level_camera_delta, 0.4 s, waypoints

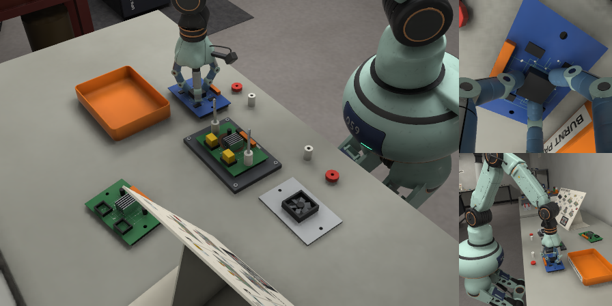R -80 701 921, 0 100 0, -81 0 -59, 31, tips 0 -21 145, 22 12 146, -21 11 146. Base. Camera 732, 0 70 71, 100 0 0

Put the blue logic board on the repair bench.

R500504500500500501486t500501500i498499499m503499499 B500500500
